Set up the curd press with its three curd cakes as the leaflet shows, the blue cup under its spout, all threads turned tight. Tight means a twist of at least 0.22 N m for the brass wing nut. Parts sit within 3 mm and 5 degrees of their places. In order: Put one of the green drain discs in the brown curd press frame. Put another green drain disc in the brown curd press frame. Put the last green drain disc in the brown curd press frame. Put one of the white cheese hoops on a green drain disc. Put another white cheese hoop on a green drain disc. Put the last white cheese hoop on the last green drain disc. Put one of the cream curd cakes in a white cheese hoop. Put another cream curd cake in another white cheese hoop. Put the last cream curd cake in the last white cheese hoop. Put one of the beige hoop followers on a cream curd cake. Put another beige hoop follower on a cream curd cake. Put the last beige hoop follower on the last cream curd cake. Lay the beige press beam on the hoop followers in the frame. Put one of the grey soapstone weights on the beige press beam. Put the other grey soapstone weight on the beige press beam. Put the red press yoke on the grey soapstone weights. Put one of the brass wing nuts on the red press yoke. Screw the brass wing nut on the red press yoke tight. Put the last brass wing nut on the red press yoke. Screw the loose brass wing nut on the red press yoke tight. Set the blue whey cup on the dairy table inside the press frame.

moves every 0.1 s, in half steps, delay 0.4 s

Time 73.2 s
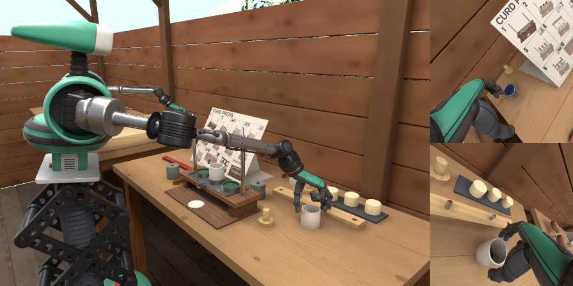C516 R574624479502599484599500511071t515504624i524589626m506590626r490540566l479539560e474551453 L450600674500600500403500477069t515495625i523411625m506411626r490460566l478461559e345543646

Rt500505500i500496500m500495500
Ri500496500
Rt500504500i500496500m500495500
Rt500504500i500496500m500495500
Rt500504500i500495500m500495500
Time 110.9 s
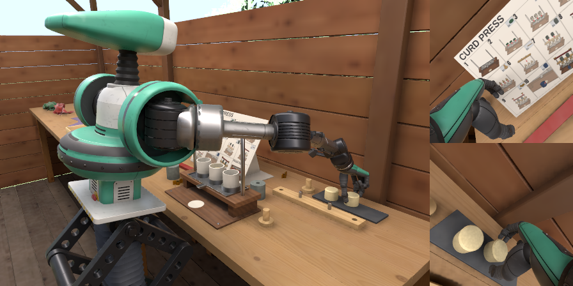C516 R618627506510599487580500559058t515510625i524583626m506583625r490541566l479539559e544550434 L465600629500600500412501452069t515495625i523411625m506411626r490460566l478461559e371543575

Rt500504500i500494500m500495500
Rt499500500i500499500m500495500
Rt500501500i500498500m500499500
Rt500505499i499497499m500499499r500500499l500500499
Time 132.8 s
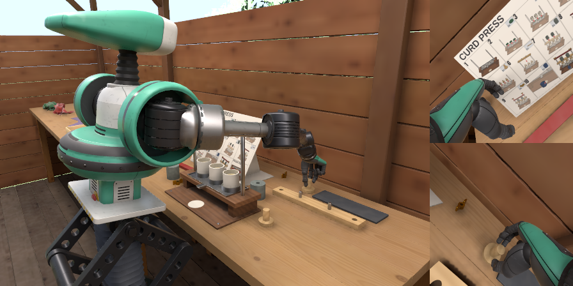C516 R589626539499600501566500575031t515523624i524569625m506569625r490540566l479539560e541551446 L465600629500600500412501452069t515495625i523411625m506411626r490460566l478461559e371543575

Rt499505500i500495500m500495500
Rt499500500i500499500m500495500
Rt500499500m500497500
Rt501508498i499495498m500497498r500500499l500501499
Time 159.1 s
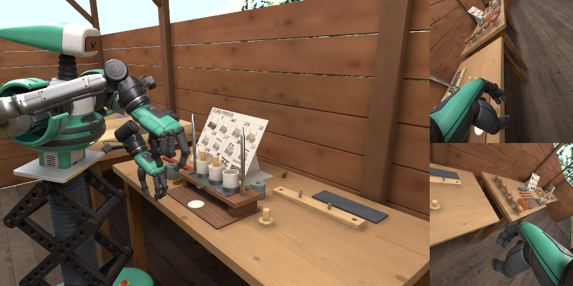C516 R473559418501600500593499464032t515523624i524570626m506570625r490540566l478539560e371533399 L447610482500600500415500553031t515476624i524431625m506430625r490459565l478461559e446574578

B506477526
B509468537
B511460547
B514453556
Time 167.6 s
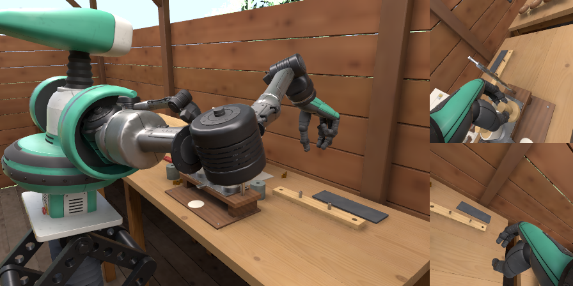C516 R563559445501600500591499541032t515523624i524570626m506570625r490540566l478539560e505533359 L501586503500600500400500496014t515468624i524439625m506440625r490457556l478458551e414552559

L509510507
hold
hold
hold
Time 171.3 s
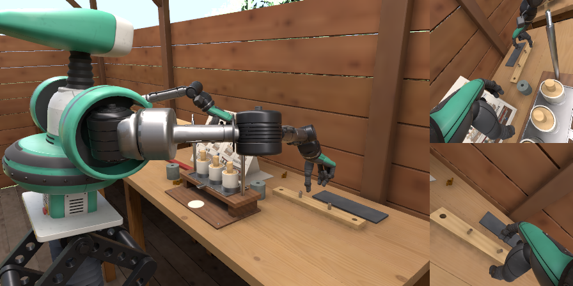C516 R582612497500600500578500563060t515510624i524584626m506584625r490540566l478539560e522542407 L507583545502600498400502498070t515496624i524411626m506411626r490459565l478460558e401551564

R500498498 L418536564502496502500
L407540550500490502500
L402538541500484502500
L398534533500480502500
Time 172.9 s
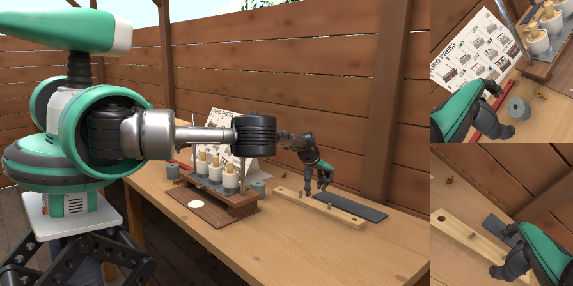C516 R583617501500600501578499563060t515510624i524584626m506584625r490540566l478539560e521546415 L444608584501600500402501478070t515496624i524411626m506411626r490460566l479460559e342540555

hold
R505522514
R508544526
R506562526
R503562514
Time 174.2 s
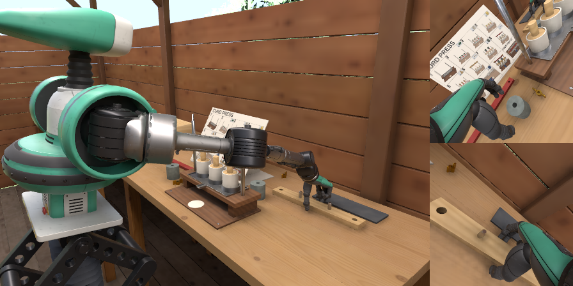C516 R584633505500600501578500563060t515510624i524584626m506584625r490540566l478539560e517556426 L444608584501600500402501478070t515496624i524411626m506411626r490460566l479460559e342540555

Rt500506500i500495500m500495500
Rt500504500i500495500m500495500
Rt500504500i500495500m500499500
Rt500504500i500495500m500501500
Rt501505499i500497499m500497499
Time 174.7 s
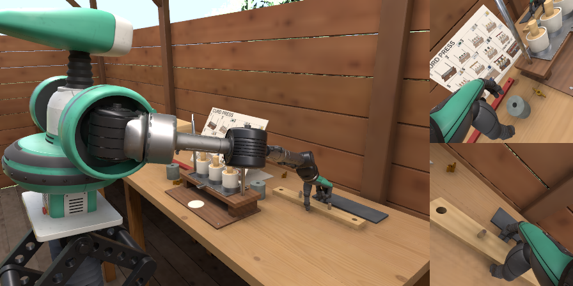C516 R584633505500600501578500563052t515514624i524581626m506580625r490540566l478539560e517556425 L444608584501600500402501478070t515496624i524411626m506411626r490460566l479460559e342540555

Rt502517497i499492498m500491498r500501498l501501498
Rt502527493i499486497m499486496r500500497
Rt503530492i499484497m499485496r500500497l501500497
R498486500t503531491i499483497m499484496r500500497l501500498
R496464502r500500497l500500498
R482434507m500485496r500500497l500500498
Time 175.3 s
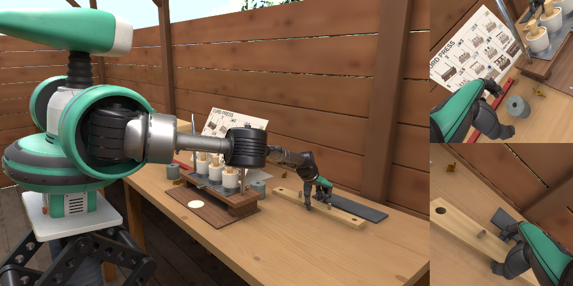C516 R584633505500600500578500563044t515518624i524577625m507577625r490541565l479539558e517556425 L444608584501600500402501478070t515496624i524411626m506411626r490460566l479460559e342540555

R457412513r500500497l500500498
R433406518
R419410523500500502500r500501497l500501498
R414416528
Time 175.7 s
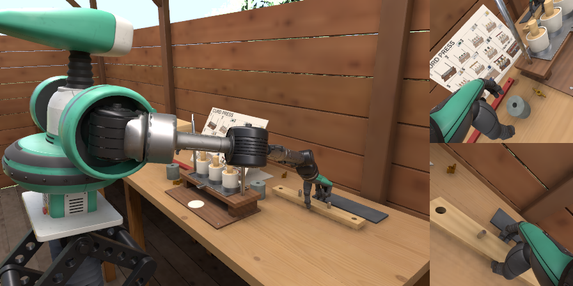C516 R584629505500600500578500563042t515519624i524576625m506576625r490540561l479540556e519552423 L445608584501600500402501478070t515496624i524411626m506411626r490460566l479460559e342540555

R414416530 L500500500
R416412530r500501499l500501498
R420408527
R426404527500502500500
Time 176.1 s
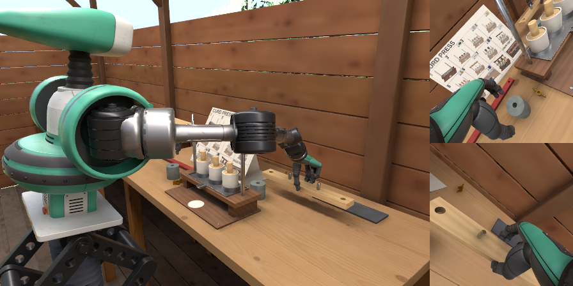C516 R570611509501600501578499563042t515519624i524576625m507576625r490541558l479540553e521541416 L444608584501600500403501478070t515496624i524411626m506411626r490460566l479460559e342540555

R430400527r499501499e491446517
R432398529500502502500
R432396529
R430402527498502502500
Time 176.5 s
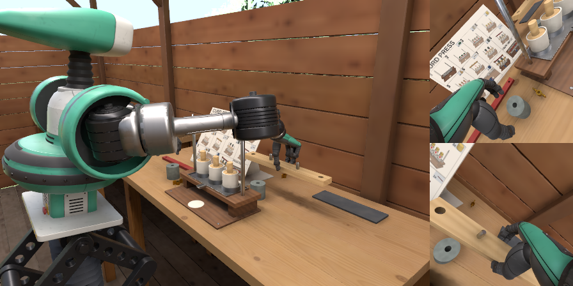C516 R554594515501600501578499562042t515519624i524576625m507576625r490542557l478541551e521532415 L444608584501600500402501478070t515496624i524411626m506411626r490460566l479460559e342540555

R425404525
R419412523
R411418520500502500500
R401430517
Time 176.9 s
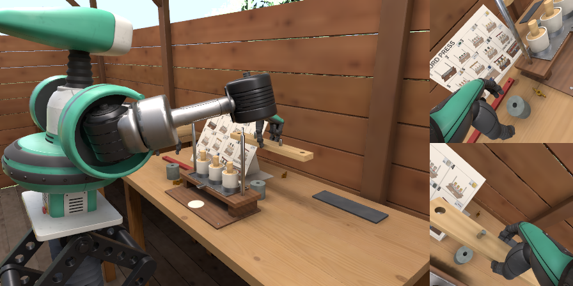C516 R540574521501600501579499561042t515519624i524576625m507576625r490542556l478541551e518522419 L444608584501600500402501478070t515496624i524411626m506411626r490460566l479460559e342540555

R393440513
R394454511
R398468509
R418488507
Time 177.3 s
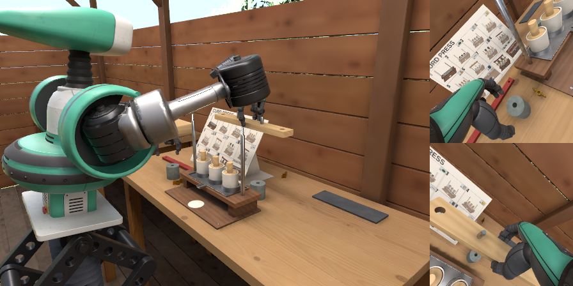C516 R526559525500600501580499560042t515519624i524576625m507576625r490542556l478541551e515516423 L444608584501600500402501478070t515496624i524411626m506411626r490460566l479460559e342540555

R446506504
R472514502
hold
hold
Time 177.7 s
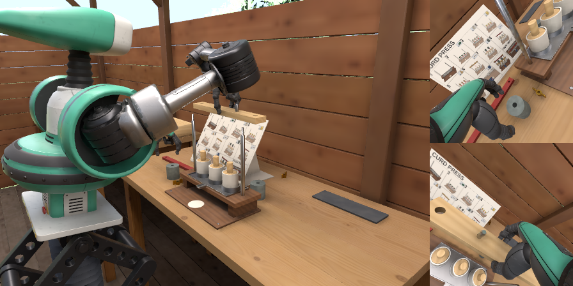C516 R502549527501600501580499560042t515519624i524576625m507576625r490542556l478541551e509508431 L444608584501600500402501478070t515496624i524411626m506411626r490460566l479460559e342540555

hold
hold
R500512500498502498500
R502524500
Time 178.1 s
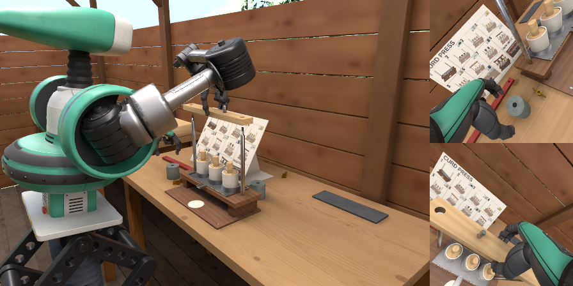C516 R497551528501600501580499560042t515519624i524576625m507576625r490542556l478541551e509508432 L445608584501600500402501478070t515496624i524411626m506411626r490460566l479460559e342540555

R502526500
R502518500
R500520498
R498524498
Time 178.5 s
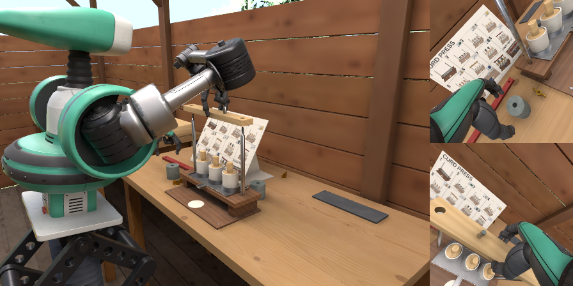C516 R497554528501600500580499560042t515519624i524576625m507576625r490542556l478541551e509509433 L444608584501600500403501478070t515496624i524411626m506411626r490460566l479460559e342540555

R498516498
hold
R500498500
hold
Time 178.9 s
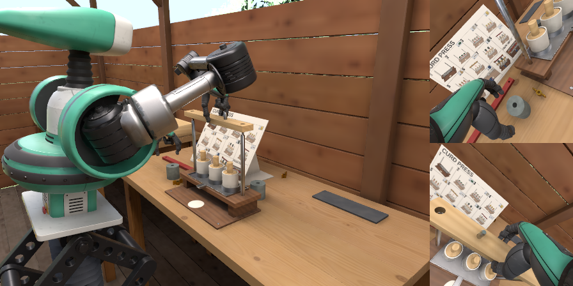C516 R498559528501600500580499560042t515519624i524576625m507576625r490542556l478541551e510511433 L444608584501600500402501478070t515496624i524411626m506411626r490460566l479460559e342540555

hold
R500504500
R500508500
R502510500
R502506502
R498504498e498496500
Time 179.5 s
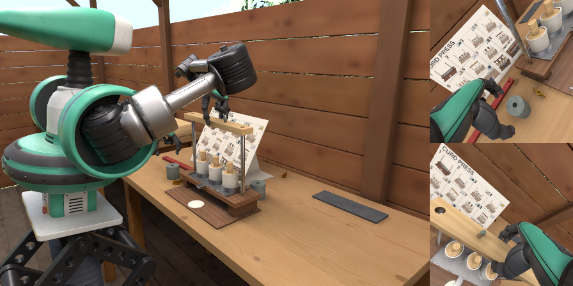C516 R498560528501600500580499560042t515519624i524576625m507576625r490542556l478541551e510511433 L444608584501600500402501478070t515496624i524411626m506411626r490460566l479460559e342540555

R494502496e498494498
R498502496e498494498
R502502500
R502504502
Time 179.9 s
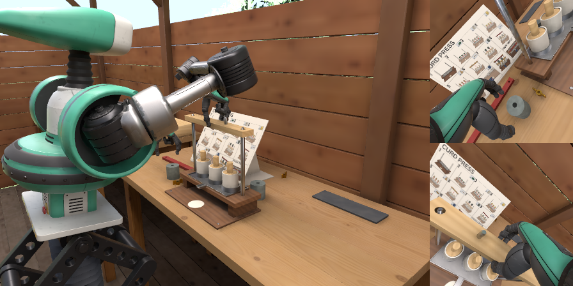C516 R498562528501600500580499560042t515519624i524576625m507576625r490542556l478541551e510512433 L444608584501600500402501478070t515496624i524411626m506411626r490460566l479460559e342540555

R500504500
hold
hold
hold
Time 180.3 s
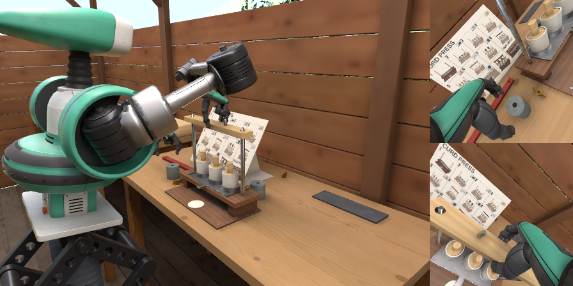C516 R498563528501600500580499560042t515519624i524576625m507576625r490542556l478541551e510511433 L444608584501600500402501478070t515496624i524411626m506411626r490460566l479460559e342540555

R500506498
R498518498
R498538498
R500552500
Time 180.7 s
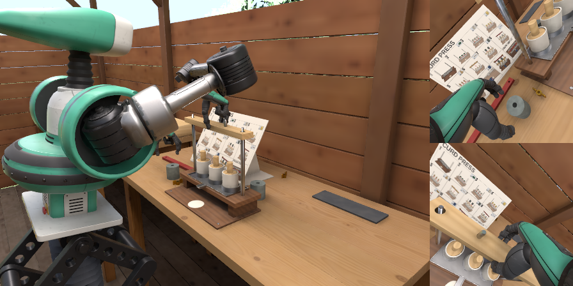C516 R498564528501600500580499560042t515519624i524576625m507576625r490542556l478541551e510511433 L444608584501600500402501478070t515496624i524411626m506411626r490460566l479460559e342540555

R500562500
R500562500
R498562498
R500558498
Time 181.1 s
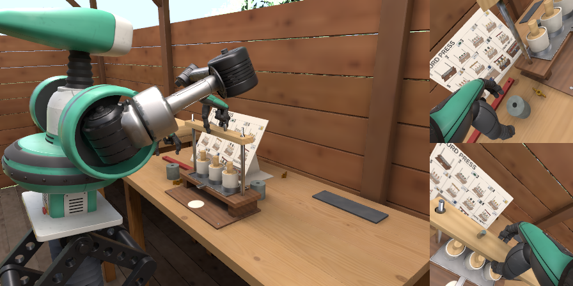C516 R498571528501600500580499560042t515519624i524576625m507576625r490542556l478541551e511514434 L444608584501600500402501478070t515496624i524411626m506411626r490460566l479460559e342540555

R500546500
R500532500
R498518500
R498510498
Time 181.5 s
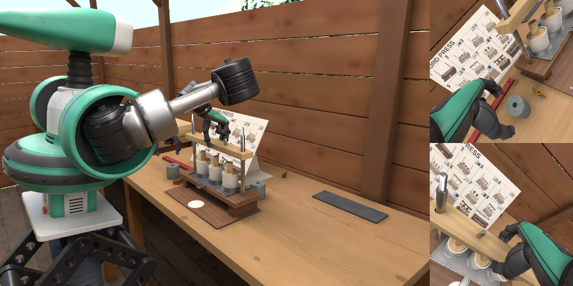C516 R498582528501600500580499560042t515519624i524576625m507576625r490542556l478541551e512518435 L444608584501600500402501478070t515496624i524411626m506411626r490460566l479460559e342540555

R498506498
R500504498
R500502500
hold
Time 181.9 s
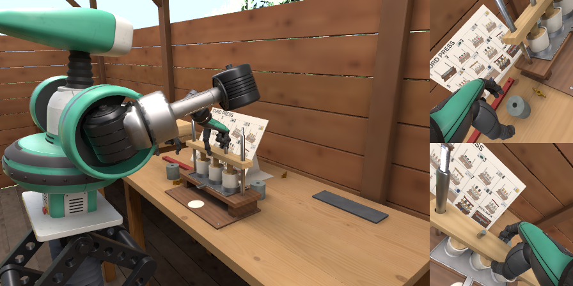C516 R498588528501600500580499560042t515519624i524576625m507576625r490542556l478541551e512522437 L444608584501600500402501478070t515496624i524411626m506411626r490460566l479460559e342540555

hold
hold
R500500500t502516497i498492499m500492498
Rt501500500i500499500m500499500
Rt500499500i500501500m500501500
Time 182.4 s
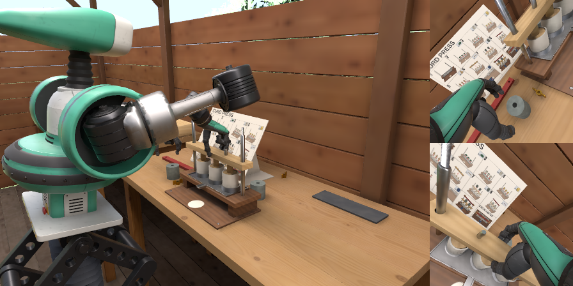C516 R498590528501600500580499560043t515519624i524576625m507576625r490542556l478541551e512522437 L444608584501600500402501478070t515496624i524411626m506411626r490460566l479460559e342540555

Rt500499500i501502500m500502500
Rt500499500i500502500m500502500
Rt500498500i500503500m500503500
Rt500491500i500507500m500508500r500500503l500500502
Rt500493500i500505500m500505500r500499504l500499503
Rt500496500r501497504l501498506
Ri499500500r500499505l501499503
Rm499500500r500500504
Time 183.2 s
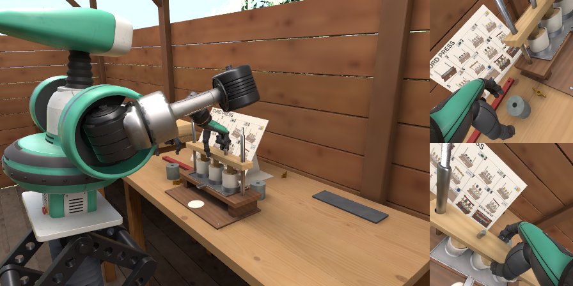C516 R498590528501600500580499560049t515515624i524579625m507579625r490542556l478541551e512522437 L444608584501600500402501478070t515496624i524411626m506411626r490460566l479460559e342540555

Rr500500504l500500502
R500498500r500500502
Rr500500502
R504484496l500500502
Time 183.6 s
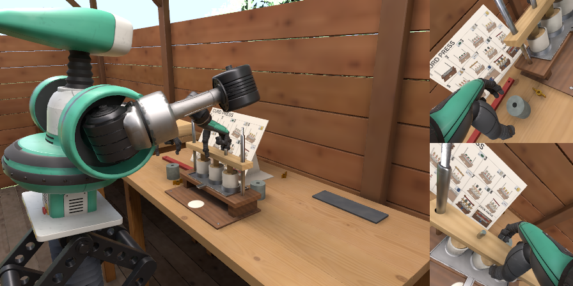C516 R498590528501600500580499560060t515509624i524584625m507584625r490540562l479540556e512522437 L444608584501600500402501478070t515496624i524411626m506411626r490460566l479460559e342540555

R507462489
R518438475
R533422458
R544416445l501499500
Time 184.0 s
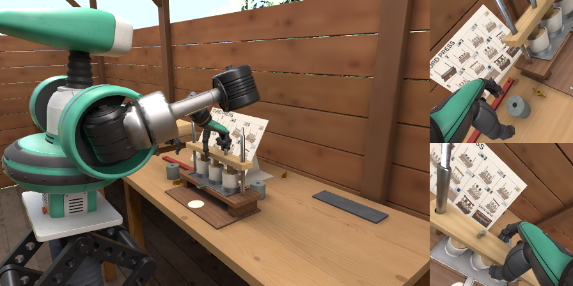C516 R498589528501600500580499560060t515509624i523584625m506584625r490540565l478540558e512522437 L444608584501600500402501478070t515496624i524411626m506411626r490460566l479460559e342540555

R550418439
R554424434
R556430432
R557436428
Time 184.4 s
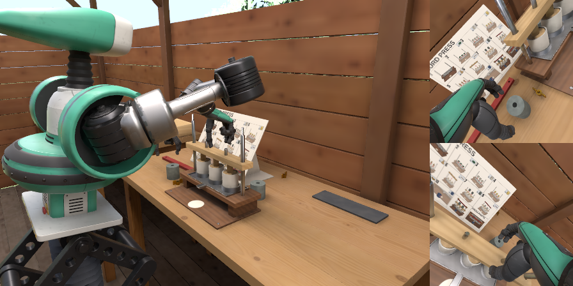C516 R502577522501600500580499560060t515509624i523584625m506584625r490540566l478540559e514518430 L444608584501600500402501478070t515496624i524411626m506411626r490460566l479460559e342540555

R561442424
R563450420
R565456418500500502500
R565460418e490512412
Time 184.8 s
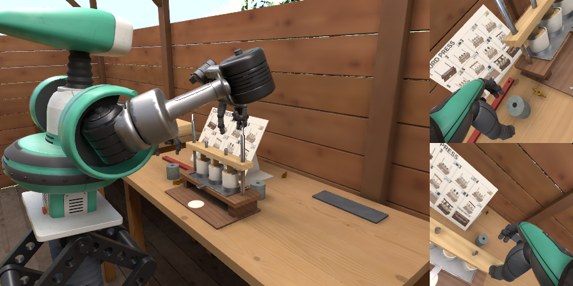C516 R515560507502600500580498560060t515509624i523584625m506584625r490540566l479539559e517513408 L444608584501600500402501478070t515496624i524411626m506411626r490460566l479460559e342540555

R567460417e486514417
R567462417e485518425
R567460417e484518435
R563464424
